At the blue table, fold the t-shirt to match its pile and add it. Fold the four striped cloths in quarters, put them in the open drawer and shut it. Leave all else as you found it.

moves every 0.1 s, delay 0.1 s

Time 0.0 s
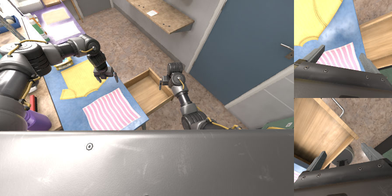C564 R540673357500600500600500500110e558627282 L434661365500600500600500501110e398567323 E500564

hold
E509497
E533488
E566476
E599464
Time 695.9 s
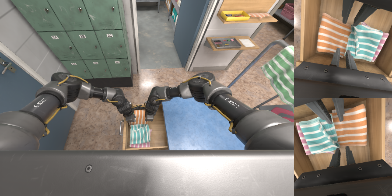C558 R500694329482598499493499600018e560589321 L478694327520598501506500400019e417587320 E500558

R501483500 L500483499
R500489500 L500489500
hold
hold
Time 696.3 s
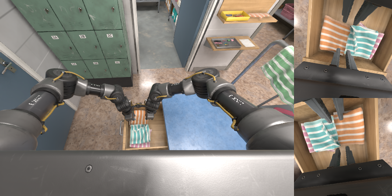C558 R500689329482598499494499600018e563585324 L478689327520598501506500400019e414583322 E500558

hold
R501496499 L501500496500499501494
R503493498 L502500492500498502500
R504489497 L503500489500498502500
R505488497 L504501487500498501496
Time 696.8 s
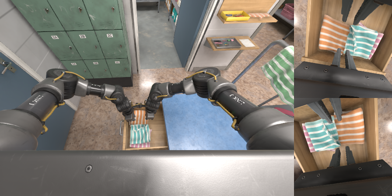C558 R501687328482598499494500600018e564584324 L478689326518598501508500400013e415584322 E500558

R505486497e506488505 L504502486500497501500
R505485496 L504503484500497502500
R505483496 L504504484500498502500
R506481496 L505504483500498501500
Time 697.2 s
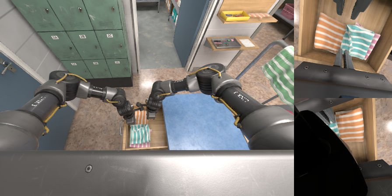C558 R503682327482598499493500600018e567580326 L479690320516599502512500401007e417586321 E500558

R507479496 L505505482500498501500e508507498
R507479496 L505506482500497502503
R506479496 L505507482499497502503
R506477496 L504509481499498501497
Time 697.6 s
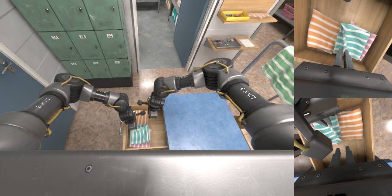C558 R505674326482598499494499600018e571575328 L481692313514599502515500401010e420589320 E500558

R506477497 L504511481500498501500
R506478497 L504513482500498502500
R505478497 L504515483500498502500
R505478497 L503516487500497501500
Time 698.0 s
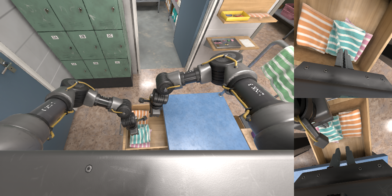C558 R508664324482598499494499600018e575569329 L483696306512599502518500402003e423594317 E500558

R505479498e505481504 L502517492500497501500
R504480498 L501516497500498501500
R504481498 L501516499500498502500e509507496
R504482499499500500500 L500515499499497502500e509506496
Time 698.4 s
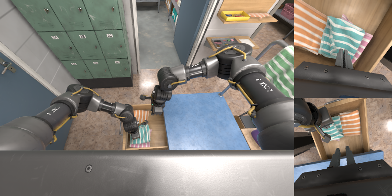C558 R510655323482598499493499600018e577562330 L484703302510599502521500402003e426600314 E500558

R504484499 L501514499
R503486499 L500513500500498501500
R502489499 L500511500500497502500
R501491499 L499509500
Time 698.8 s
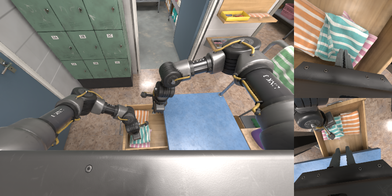C558 R511649323482598499494500600018e579557331 L484709302508600502525500403003e429603312 E500558

R501494500 L500505500
L500502500
hold
hold
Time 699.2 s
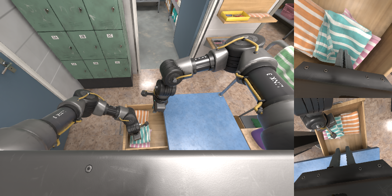C558 R512646323482598499493500600018e580555331 L484712302506600502527500404003e430604311 E500558

hold
L499500501
L499500503
L499501505500499500500
L498501506
L497501507
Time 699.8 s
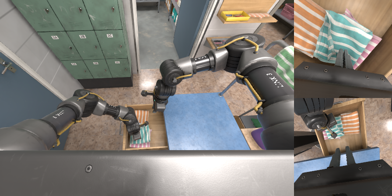C558 R512646323482598499493500600018e580555331 L484712303506600502527500404003e430604311 E500558

L497500507
L498500507
L498500508
L498500508
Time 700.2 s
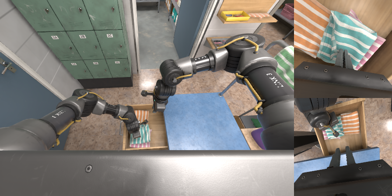C558 R512646323482598499493500600018e580555331 L483712306506600502527500404003e429604312 E500558

L497499508
L497499507
L498499506
L499499504
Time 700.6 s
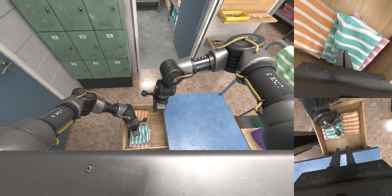C558 R512646323482598499493500600018e580555331 L482712309506600502527500404003e429603312 E500558

L499499504
hold
hold
hold
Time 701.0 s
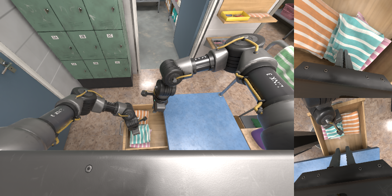C558 R512646323482598499493500600018e580555331 L481712311506600502527500404003e429602313 E500558

L497500503
L495500506
L493499508
L493499508e497494504
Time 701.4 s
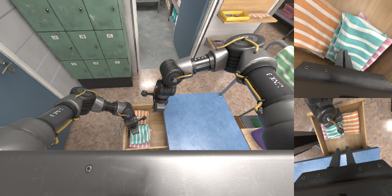C558 R512646323482598499493500600018e580555331 L480712312506600502527500404003e428602313 E500558

L493499509
L493499510
L492499510
L492498511
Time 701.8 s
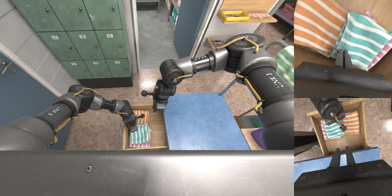C558 R512646323482598499493500600018e580555331 L477711316506600502527500404003e426600314 E500558

L492498512
L494497511
L496494511
L498491510
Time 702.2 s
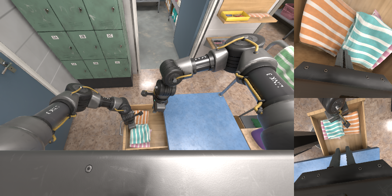C558 R512646323482598499493500600018e580555331 L474710321506600502527500404003e425598315 E500558

L498488509
L498486507
L499485506
L500486502
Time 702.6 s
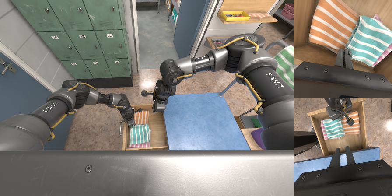C558 R512646323482598499493500600018e580555331 L474705324506600502527500404003e423595317 E500558

L500486501
L500486501e496489506
L500487501e497489506
L500487500
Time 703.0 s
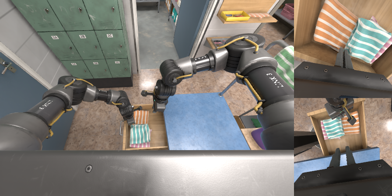C558 R512646323482598499493500600018e580555331 L474699325506600502527500404003e421591319 E500558

L501486500
L501486500
L501487500
L501487500
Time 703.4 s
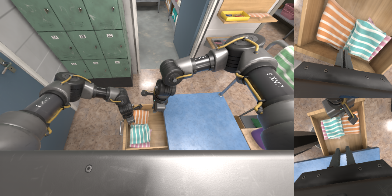C558 R512646323482598499493500600018e580555331 L474693325506600502527500404003e420587321 E500558

L501488500
L501488501
L501489500
L501490500
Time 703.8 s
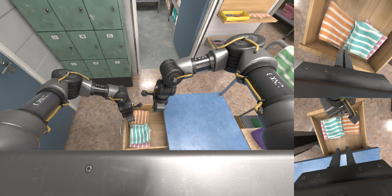C558 R512646323482598499493500600018e580555331 L474688325506600502527500404003e419584322 E500558

L501494500
L500497500
hold
hold
hold
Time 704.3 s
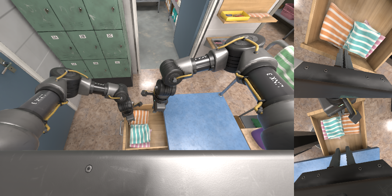C558 R512646323482598499493500600018e580555331 L474686325506600502527500404003e418583323 E500558

L501502496500501500500
L502503493
L503505490500501500500
L503505490
L503506489500501501500
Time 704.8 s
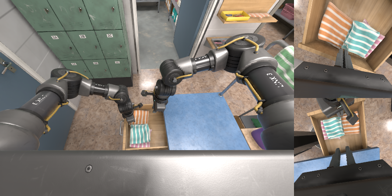C558 R512646323482598499493500600018e580555331 L475687323506600502526500404003e419584322 E500558

L503506490
L503507490500501501500e507504499
L503507491
L503508491500501500500
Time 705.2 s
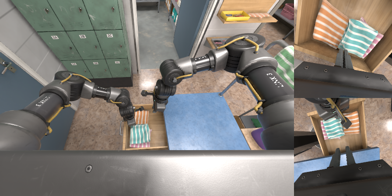C558 R512646323482598499493500600018e580555331 L476690319505600502525500403003e421587322 E500558

L503509491500501500500
L503509491500501501500
L503509492500501501500
L503511492
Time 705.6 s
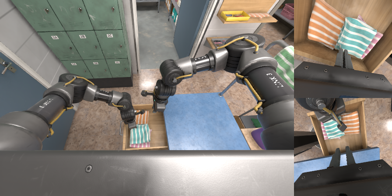C558 R512646323482598499493500600018e580555331 L477694315505600502524501403003e423589320 E500558

L503512493500501500500
L503512494
L503513493500501501500
L502513494500501501500
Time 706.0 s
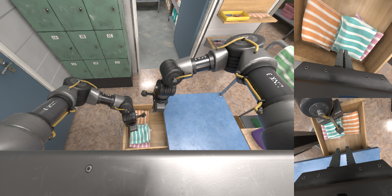C558 R512646323482598499493500600018e580555331 L479698312504600502523501403003e425593318 E500558

L502513496
L501514497500501500500
L501515498
L500515501500501501500e509506497
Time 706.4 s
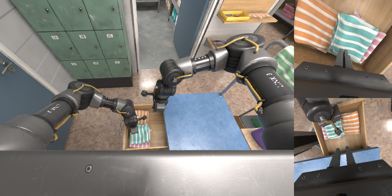C558 R512646323482598499493500600018e580555331 L479704310503600501521501402003e428597316 E500558

L500515502499501501500
L499511504500501501500
L498507504500501500500
L495504506500501500500
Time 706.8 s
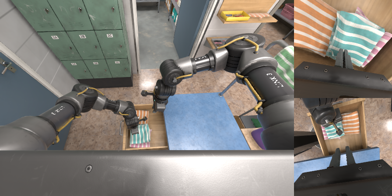C558 R512646323482598499493500600018e580555331 L479710311502600501520500402003e431600315 E500558

L492502509500501501500
L491501510
L492500510500501500500
L492501509500501500500
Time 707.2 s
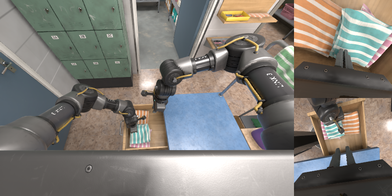C558 R512646323482598499493500600018e580555331 L477711314501600501518500402003e430599315 E500558

L493501508500501501500
L493501507500501501500
L494500507
hold
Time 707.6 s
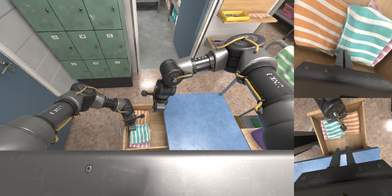C558 R512646323482598499493500600018e580555331 L474712318501600500517500401003e429598315 E500558

hold
L500500500
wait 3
L500502500
L500503500
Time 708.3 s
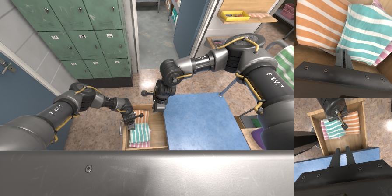C558 R512646323482598499493500600018e580555331 L473712319501600501517500401003e428598316 E500558

L500503500499501501500
L499503500
L499503501
L499503501
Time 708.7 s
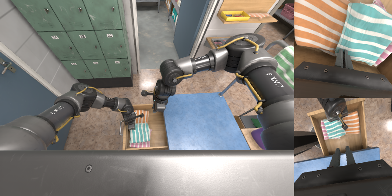C558 R512646323482598499493500600018e580555331 L473713319500600500516500401003e429599315 E500558

L500502501
L500502500
hold
hold
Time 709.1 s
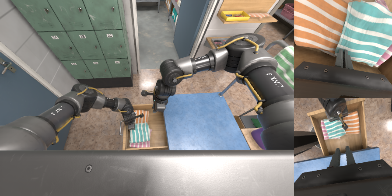C558 R512646323482598499493500600018e580555331 L473714319500600500516500401003e430599315 E500558

hold
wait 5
L500495500
L500489500
L500483500
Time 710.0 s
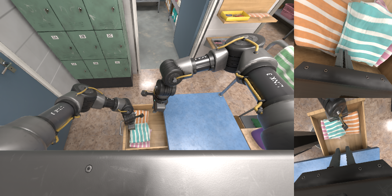C558 R512646323482598499493500600018e580555331 L473713319500600500516500401003e430599315 E500558

L499480500e494486509
L500476500e494483510
L501473501e494482510
L503472501e494483509
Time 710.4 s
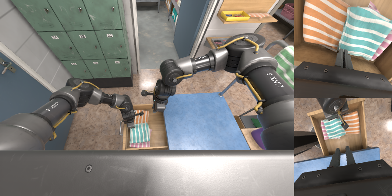C558 R512646323482598499493500600018e580555331 L473704319500600500516500401003e427594318 E500558

L503471502500499500500e495482509
L505470503
L506471503
L507472503
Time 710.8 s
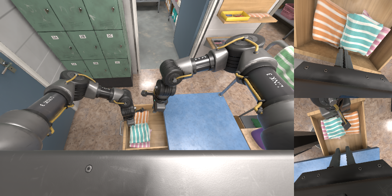C558 R512647323482598499493500600018e580555331 L474692320500600500517500401003e425587322 E500558

L507473505
L507476505
L508478504
L507482503
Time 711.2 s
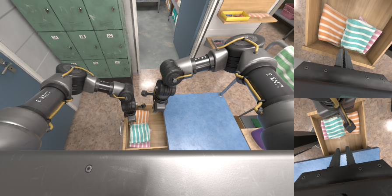C558 R512647323482598499493500600018e580555331 L477681322500600500517500401003e425580325 E500558

L505486502
L503492502
hold
hold
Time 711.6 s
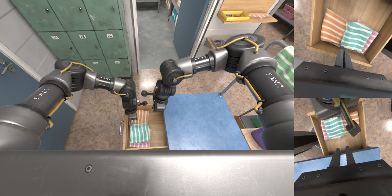C558 R512647323482598499493500600018e580555331 L479676323500600500517500401003e426576327 E500558

hold
R498495499500500500504 L498494499500500498521e494493502
R497489497 L496488498500501497500
R496484496 L494482498500501497500
R495481496500499500500 L493478497501501497500
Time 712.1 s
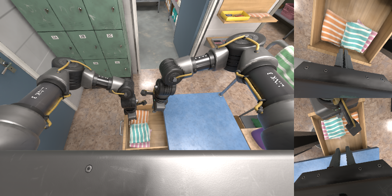C558 R511644322482598499493500600018e579554331 L478674323502600500516500401006e424574327 E500558

R495478496 L491474497501501497500
R494475495 L491471497500502496500
R493473495500500501500 L491468496500502497500
R493471495 L490466496500501497500
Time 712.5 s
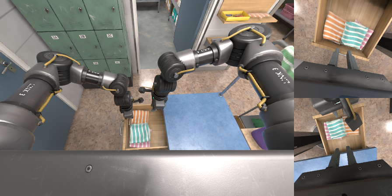C558 R509636321482598499493500600022e578548332 L475664322507600501515500401024e416567328 E500558

R493470495 L490465496500501497500
R493469494e494474500 L489465496500501497500e479471499
R493470494500499501500e493474498 L489465496500502497500
R492471494 L489466496500501497500
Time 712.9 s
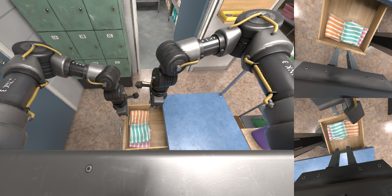C558 R506623319481598499493500600022e576538332 L471649320511599501513500401024e408557327 E500558

R493472495 L490467496500501497500
R494474495 L491470496500501497500
R495477496 L492473497500502497500
R495480496 L493476498501502497500
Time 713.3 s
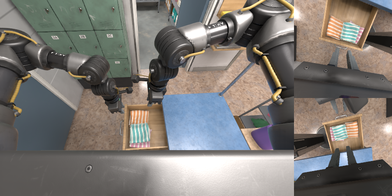C558 R503612316480598499492500600022e574529331 L467636319516599502511500401024e399547325 E500558

R496483497500499501500 L494480498501501496500
R497487497 L495484498500501497500
R498492499 L497491498
hold
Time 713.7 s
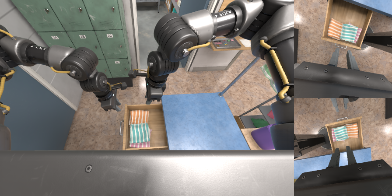C558 R502605315480598499491500600022e574524330 L464628318520598502509500400024e392542322 E500558

hold
hold
hold
L500500500500500499500
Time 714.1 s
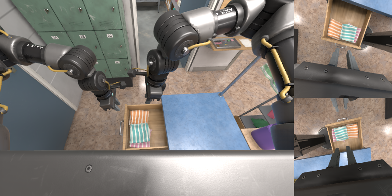C558 R501604315479598498491500600022e573524330 L463627317520598502509500400024e392541322 E500558

B500500496
B500500489
B500500480
B500500473
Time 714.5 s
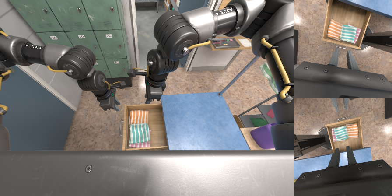C558 R501604315480598498491500600022e574524330 L464627318521598502509500400024e392542321 E500558

R503500500 L503500500 B500500465
B500500458
B500500451
B500500445
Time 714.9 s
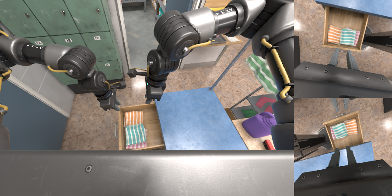C558 R501604315480598498491500600022e573524330 L464627318521598502509500400024e391542321 E500558

B500500439
B500500434
B500500428
L502499500 B500500426
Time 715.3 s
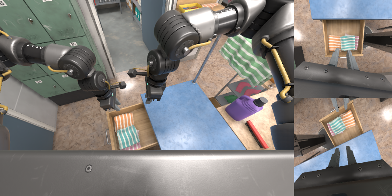C558 R502604315480598498491500600022e574524330 L464627318521598502509500400024e392542321 E500558

B500500422
R501500499500501500500 B500500419
B500500418
B500500417
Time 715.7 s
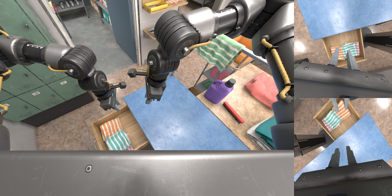C558 R502604315479598498491500600022e574524330 L464627318521598502509500400024e392542321 E500558

B500500417
B500500417
B500500418
B500500421
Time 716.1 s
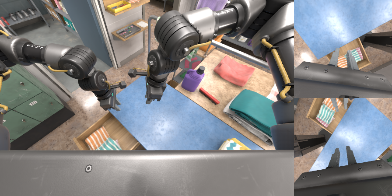C558 R502604315479598498492500600022e574524330 L464627318521598502509500400024e392541321 E500558

B500500425
B500500428
B500500432
B500500438
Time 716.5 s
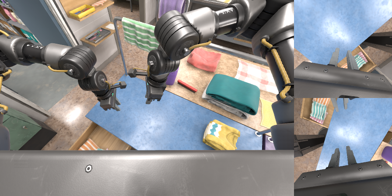C558 R502604315479598498492500600022e573524330 L464627318521598502509500400024e391541321 E500558

B500500444
B500500448
L499500500 B500500456
B500500463
